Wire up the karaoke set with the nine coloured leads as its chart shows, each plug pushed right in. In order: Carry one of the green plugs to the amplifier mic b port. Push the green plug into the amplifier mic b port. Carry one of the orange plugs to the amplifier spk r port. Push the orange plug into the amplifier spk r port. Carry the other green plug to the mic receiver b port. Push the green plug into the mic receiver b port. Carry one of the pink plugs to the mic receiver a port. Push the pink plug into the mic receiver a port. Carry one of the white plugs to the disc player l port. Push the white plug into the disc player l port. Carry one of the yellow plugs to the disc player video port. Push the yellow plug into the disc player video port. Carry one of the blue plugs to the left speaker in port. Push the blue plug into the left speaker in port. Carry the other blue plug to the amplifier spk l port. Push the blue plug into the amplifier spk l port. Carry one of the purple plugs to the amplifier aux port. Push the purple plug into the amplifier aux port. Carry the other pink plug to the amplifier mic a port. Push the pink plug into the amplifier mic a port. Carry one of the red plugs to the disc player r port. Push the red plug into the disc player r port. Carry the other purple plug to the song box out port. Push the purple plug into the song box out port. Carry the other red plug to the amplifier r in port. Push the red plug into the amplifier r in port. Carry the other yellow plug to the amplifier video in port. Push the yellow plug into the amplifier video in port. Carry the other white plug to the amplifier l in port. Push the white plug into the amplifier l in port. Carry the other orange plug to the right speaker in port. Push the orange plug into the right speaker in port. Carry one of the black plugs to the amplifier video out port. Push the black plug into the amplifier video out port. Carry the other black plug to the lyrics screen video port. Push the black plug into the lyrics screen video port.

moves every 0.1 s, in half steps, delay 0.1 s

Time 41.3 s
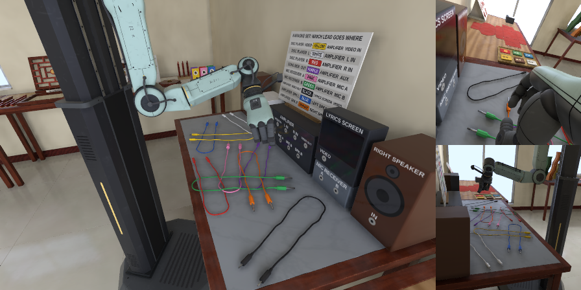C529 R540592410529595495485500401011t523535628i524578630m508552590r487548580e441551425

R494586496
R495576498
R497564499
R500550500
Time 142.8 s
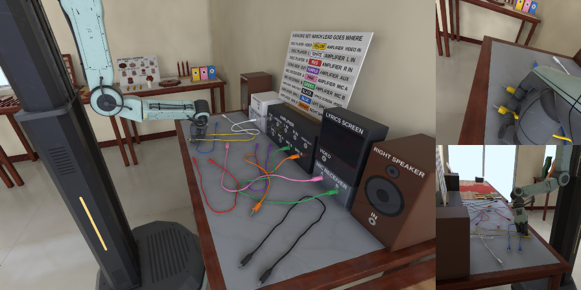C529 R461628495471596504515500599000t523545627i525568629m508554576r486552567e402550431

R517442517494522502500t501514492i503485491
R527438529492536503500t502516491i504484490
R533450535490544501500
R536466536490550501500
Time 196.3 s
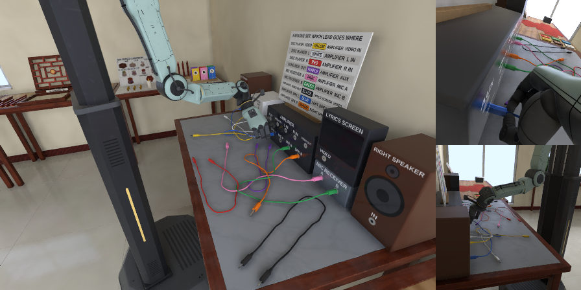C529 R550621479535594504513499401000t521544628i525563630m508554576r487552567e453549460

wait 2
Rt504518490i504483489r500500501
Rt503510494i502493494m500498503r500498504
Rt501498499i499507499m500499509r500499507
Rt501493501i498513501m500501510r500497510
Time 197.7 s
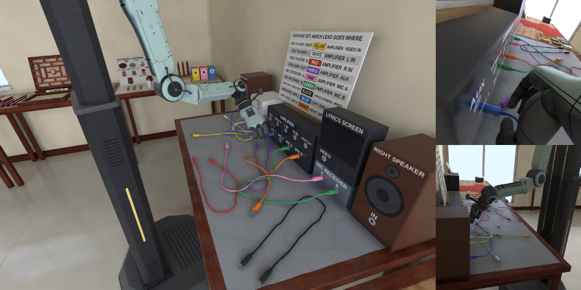C529 R546619478535594504514499401009t522536629i524576631m508552589r487548580e450549458

R468466458499472504500
R495476451499458504500
R516486448499450504500
R521488452499452503500
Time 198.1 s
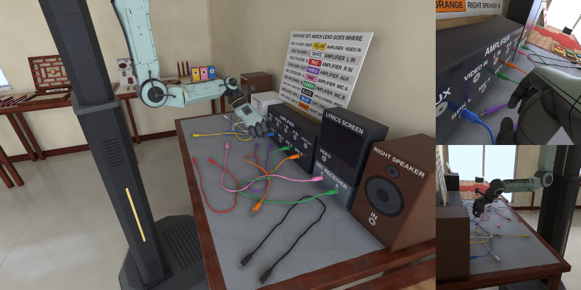C529 R542613469529595512539500408009t522536629i524576631m508553589r487548580e436551448

R520494459498458501500
R514512468498468501500
R509528478498478501500
R504536488
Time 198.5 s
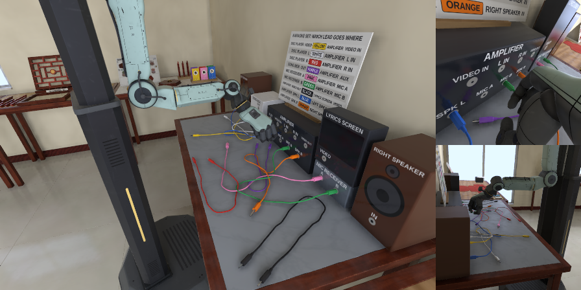C529 R545614461522596519564501423009t522536629i524576631m508553589r487548580e428550446

R502532495499498498500
R502516499
hold
R498500501
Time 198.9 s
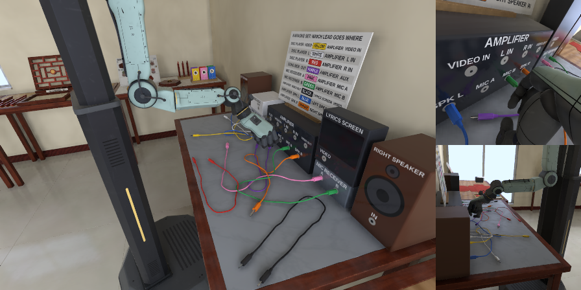C529 R546619460522596519566500425009t522536629i524576631m508553589r487548580e428550447

hold
hold
R512504509
R520508516
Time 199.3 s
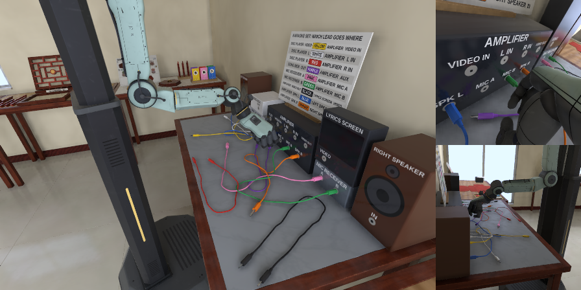C529 R546620460522596519566500425009t522536629i524576631m508553589r487548580e428550447

R524514521
R524518521
R519522517500502500500
R513522512
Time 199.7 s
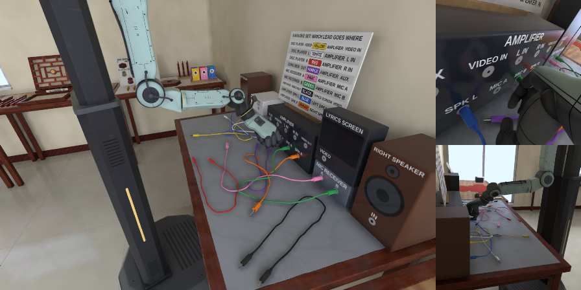C529 R551623465522596519566500425009t522536629i524576631m508553589r487548580e434550448

R506522506
R503520503
R500516500
R500510500
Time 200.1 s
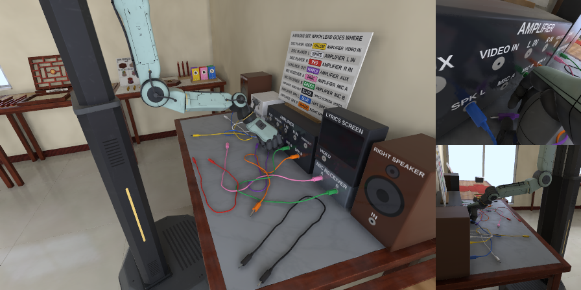C529 R552628466522596519566500424009t522536629i524576631m508553589r487548580e438551449

R500506500
hold
hold
Rt500502500i500496500
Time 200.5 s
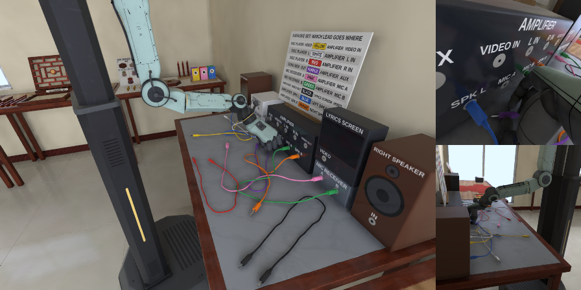C529 R552629466522596519566500424009t522537628i524576631m508553589r487548580e438550450

R500504500t500504500i500495500
R500506500i501495500
Ri501495500
R499508498i501495500
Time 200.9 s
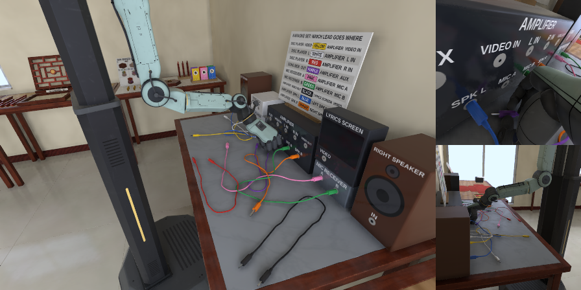C529 R552629466522596519566500424003t523539628i524571630m508553589r487548580e438551450

Ri500495500
R498506501t500501500i500498499r500500499
R498506501t501509496i502492495m500500497r500500497
Rt502516492i503486491m500499496r500500496
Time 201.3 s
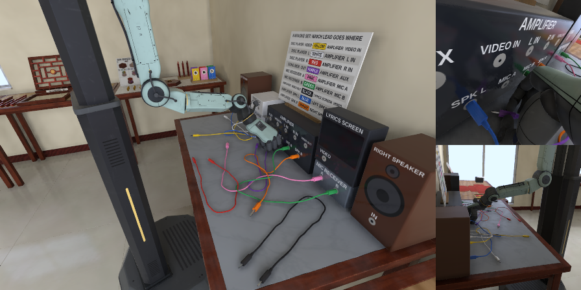C529 R553629466523596519566500424001t523540628i525568630m508553589r487548579e438551450

Rt502517491i503484490r500500496
R499506498t502519491i503484491m500500496r500500496
Rm500500496r500500497
Rm500500496r500500497
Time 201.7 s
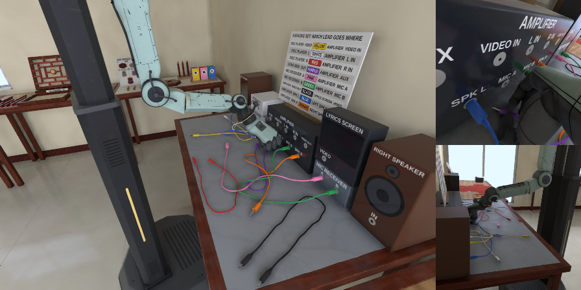C529 R552629466522596519566500425000t524542627i525566629m508552584r487548574e438551450

R500508500t501518491m500500496r500501497
hold
R500506500m500500496r500501497
hold
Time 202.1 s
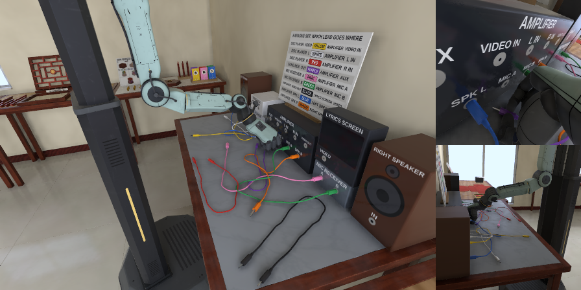C529 R552629466522596519566500424000t524542627i525566629m508552580r487549571e438551450

hold
Rm500502498r500501498
hold
hold
Rr500502499
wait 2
R500492500
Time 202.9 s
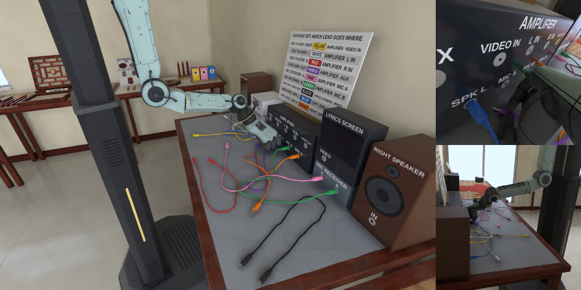C529 R552629466522596519566500424000t523542627i525566629m508554576r487552567e438551450

R496480501
R486468509500502500500t501516491i503485491
R471460519500504500500t500512494i502489494m500500499
R454456533500508500500t500508496i502492496r499500499
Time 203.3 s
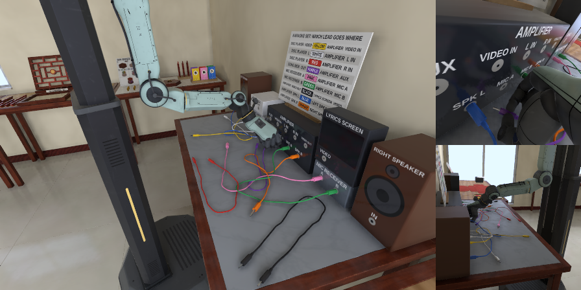C529 R551625467522596519565500424000t523543628i525566630m508554576r487552567e436551449

R437456545501510502500t500510495i502490495
R427460553501510502500t501512494i502488494r500500501
R421464558500510500500t501515492i502486492m500500501r500500501
R419468560501510502500t501516491i503485491
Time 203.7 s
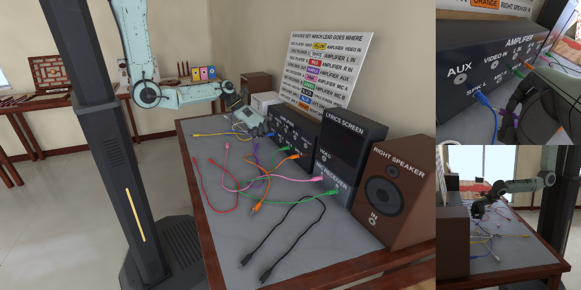C529 R538615476524596517559500420000t523542628i525566630m508554575r486552566e430550445

R419470560503510501500t502518490i504483490
R417470561503510501500
R421472558501510504500t503520489i503482489
R431474550501510504500
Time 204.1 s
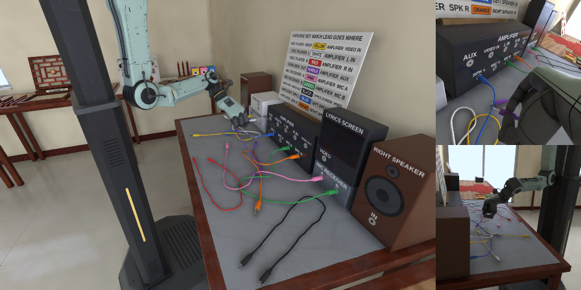C529 R520608489527595515552499415000t522543628i525566630m508554576r486552567e429550439

R441476544501510504500
R459480534501512504500
R478482522501512504500
R506486506501512504500
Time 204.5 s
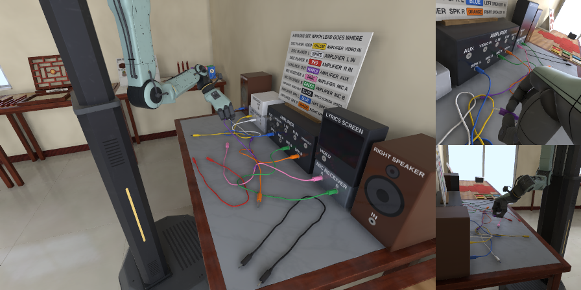C529 R507602498527595513545500411000t522543628i525566630m508554576r486552567e433550441

R532490489501512502500t503518490i504483490
R554494473499514503500t502516491i503484491
R570496463498516501500t502513493i503487493m500500499
R581496459500516500500t501511495i502489495
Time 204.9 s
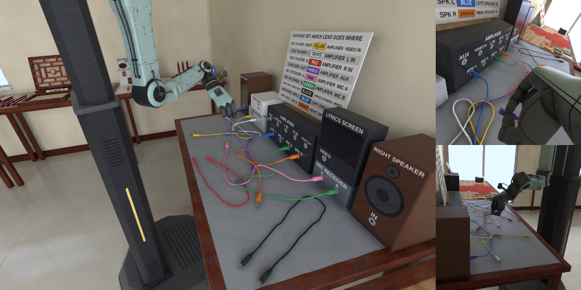C529 R513600496527596511536501407000t522543628i525566631m508554576r486552567e435550445

R584498456500516500500t502513493i502488493
R576502463499516498500t502515492i503486492
R561506474499512498500t502518490i503484490m500500501
R544510487499508498500t503519489i504482489
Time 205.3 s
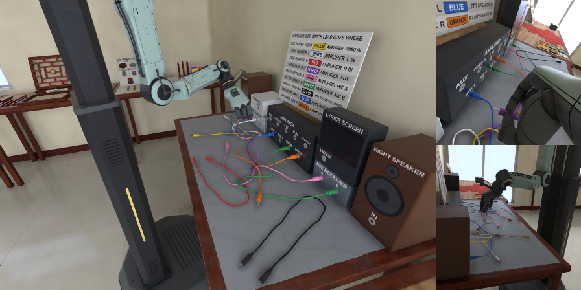C529 R530600487527596508524501403000t522543628i525566631m508554575r486552567e441550452

R530512494t503520488i504481488
R518512498497502499500
R511510502t502518489i503483489
Rt502514492i503487492m500500499r500500499
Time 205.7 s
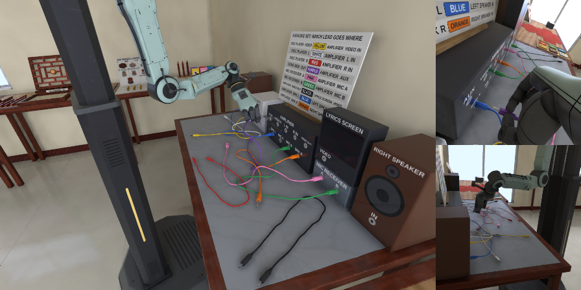C529 R538602485528596506520501402000t523543628i525566631m508554576r486552567e445550456

Rt501510495i501491495m500501498
Rt501509495m500500499
hold
Rm500500501r500500501
